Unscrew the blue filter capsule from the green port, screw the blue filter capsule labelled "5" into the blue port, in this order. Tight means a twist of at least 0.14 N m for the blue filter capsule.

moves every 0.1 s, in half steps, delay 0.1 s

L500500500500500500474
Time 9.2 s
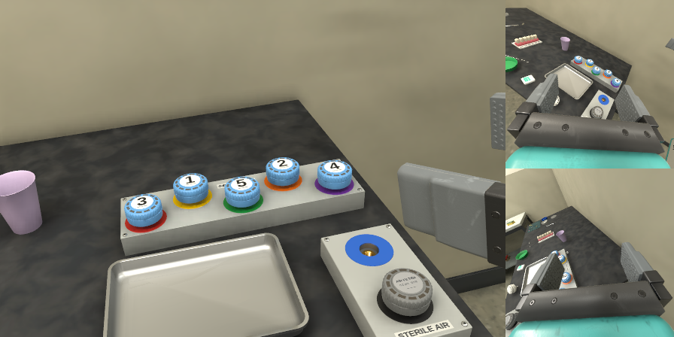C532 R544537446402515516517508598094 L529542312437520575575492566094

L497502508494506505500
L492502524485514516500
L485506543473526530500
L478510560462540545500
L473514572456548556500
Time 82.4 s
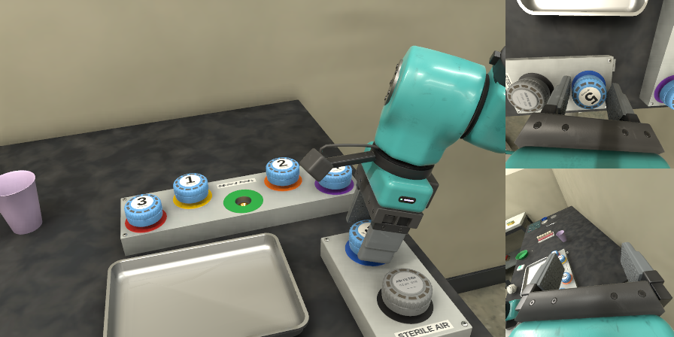C532 R544537446402515516518508598094 L530602361475597497489500599058

L501500499500388500500
L503502497500388500500
L503502497500388500500
L503500497499386499500
L503500500499388499500
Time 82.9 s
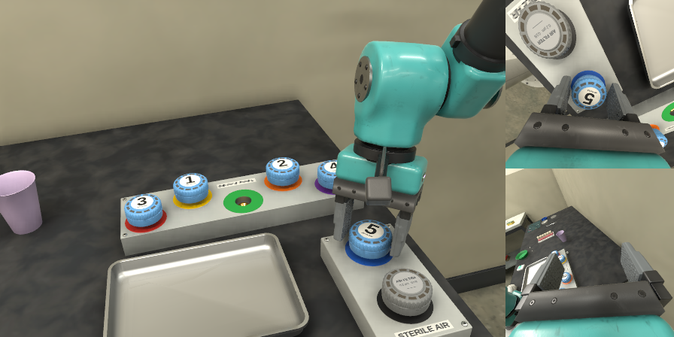C532 R544537446402515516518508598094 L531602360490597477407499537058

L504500502500388500500
L504500502500388500500
L503500500501390499500
L501500501501388499500
L501500501501388499500
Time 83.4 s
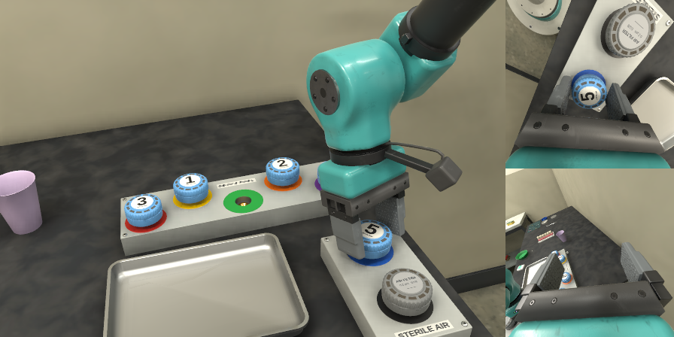C532 R544537446402515516517508598094 L532602360516597481423500436058

L503502503501388499500
L501500504501388499500
L500500503499388499500
L499500501500390500500
L499500501501388499500
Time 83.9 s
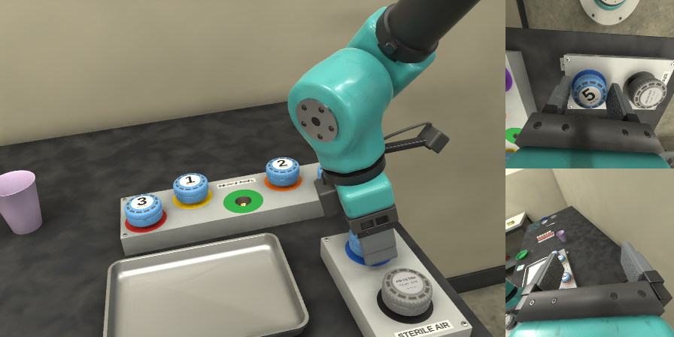C532 R544537446402515516517508598094 L532602361525597505520499402058

L499498501501392499500
L497498503500396500500
L497500503501408501500
L499500501501420501500
L500498500501424499500
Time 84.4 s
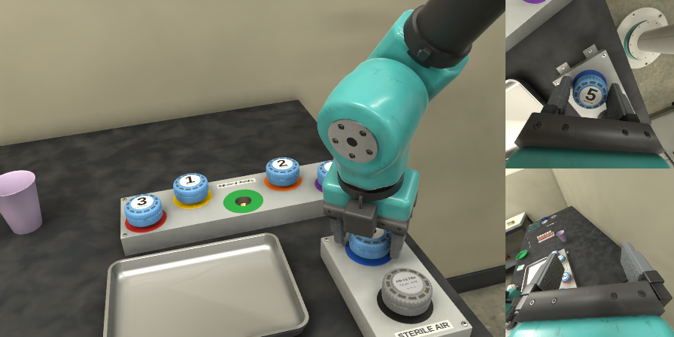C532 R544537446402515516517508598094 L532602362510597524592500460058

L500500500501432499500
L497502500500442500500
L499500501500460500500
L500498500500482500460
L500500500500512500460
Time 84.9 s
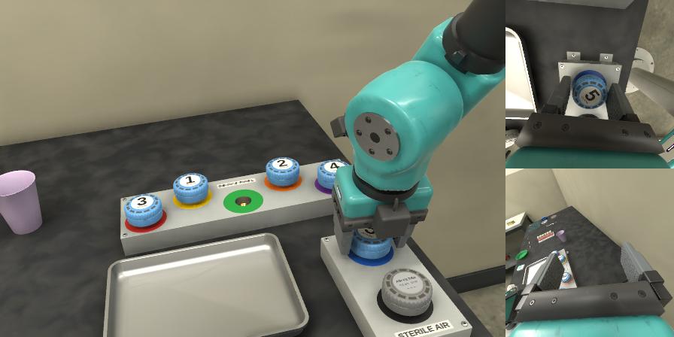C532 R544537446402515516517508598094 L531602362497597526599500511058

L500500500500540500460
L500500500500560500490
L500500500500570500490
L500500500500574503490
L501502499499582501500
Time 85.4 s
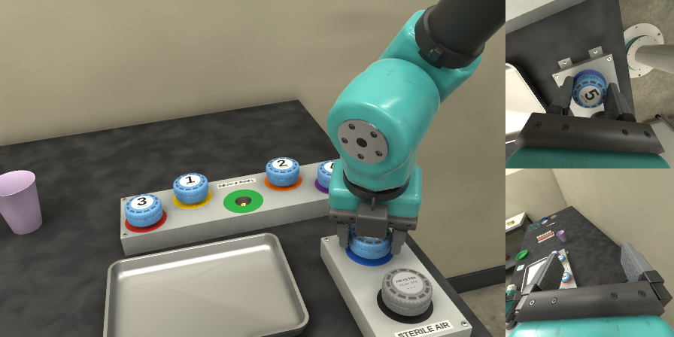C532 R544537446402515516517508598094 L532602362509597524594500466050

L501502499500594500500
L501502499501602501500
L501502499500608503500
L500502497499612501500
L500502497500612500500
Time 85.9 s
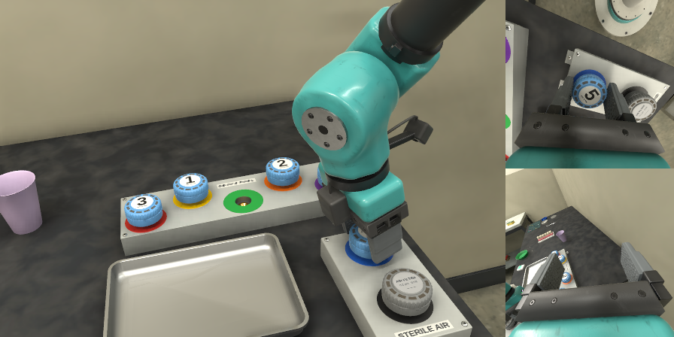C532 R544537446402515516518508598094 L532602361525597507528500404050

L500502497500608500500
L499502496499610501500
L499502496500608500500
L497502497499608501500
L497502497499610501500
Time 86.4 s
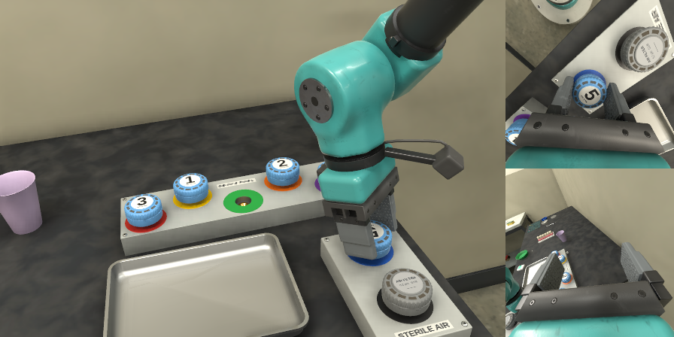C532 R544537446402515516518508598094 L532602360519597482431500428050

L497502497499608501500
L496502498499610501500
L496500498499608501500
L496500498499610501500
L494500500500610503500
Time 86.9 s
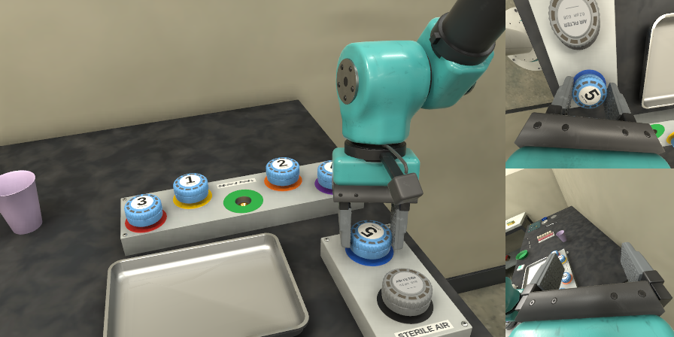C532 R544537446402515516517508598094 L531602360495597475403501523050

L496500501500608503500
L496500501500608503500
L496500501500606500500
L496500501500604500500
L499500501501590501500
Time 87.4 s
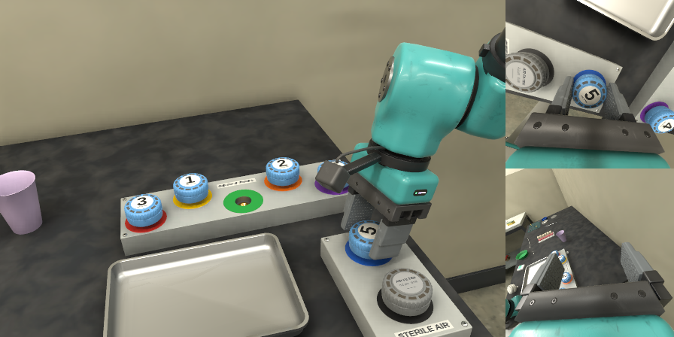C532 R544537446402515516517508598094 L531602361476597492470500595050

L499500501500576500500
L499500501500554500500
L499500501500538500500
L497500500500524500500
hold
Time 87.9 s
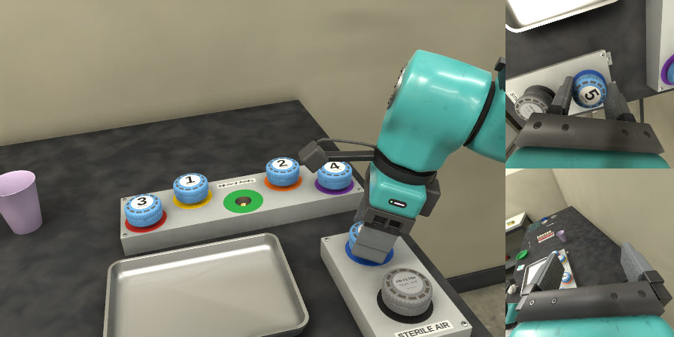C532 R544537446402515516517508598094 L531602361475597507526500597050

hold
L500500500
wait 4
L500500500500500500513
hold
hold
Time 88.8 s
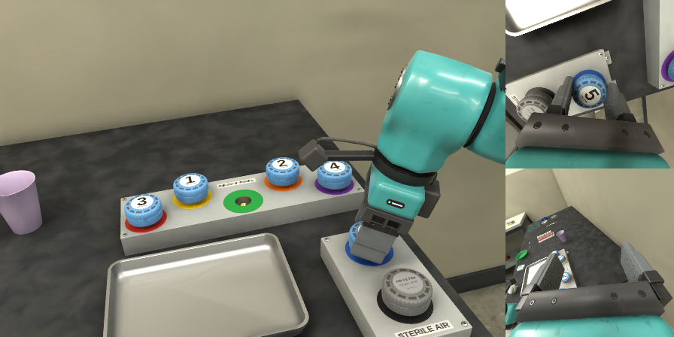C532 R544537446402515516517508598094 L531602361475597507528500596055

hold
L500492500
L500474500
L501446499501500501530
L509420495504500504500
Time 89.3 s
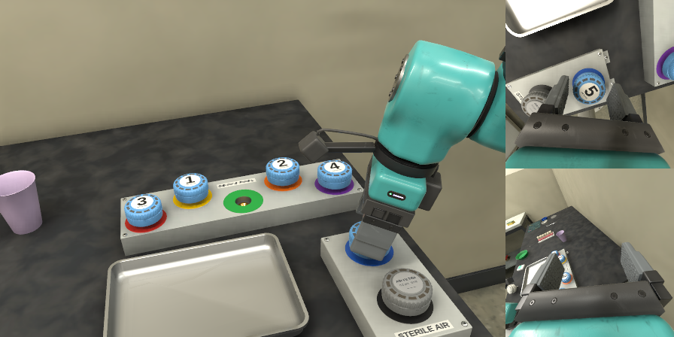C532 R544537446402515516517508598094 L531598361475597507528500596063

L519402491508502506500
L528400486512502511500
L532414485513502512500
L529442485508502506500
L520466490503502503500
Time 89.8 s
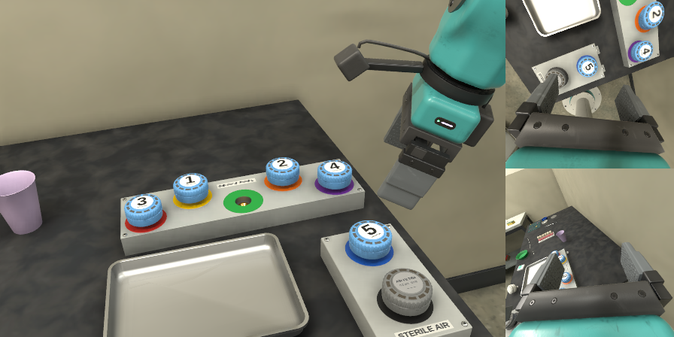C532 R544537446402515516517508598094 L537574358467593517530493595093

L509486495501500501500
hold
hold
hold
hold
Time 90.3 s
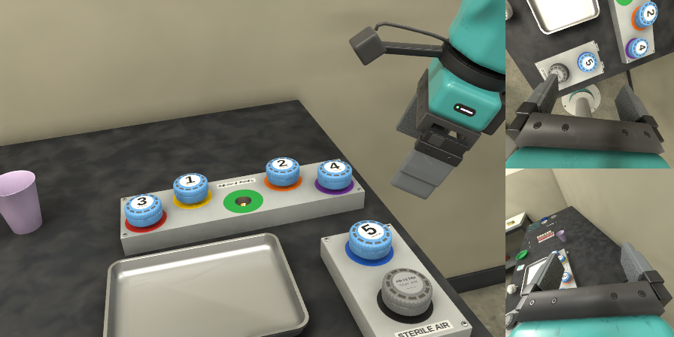C532 R544537446402515516517508598094 L539571357467593517530493595093

hold
hold
hold
hold
hold
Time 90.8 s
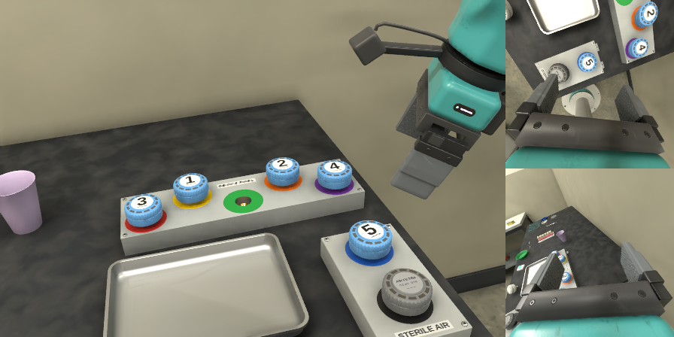C532 R544537446402515516517508598094 L539571357467593517530493595093

done
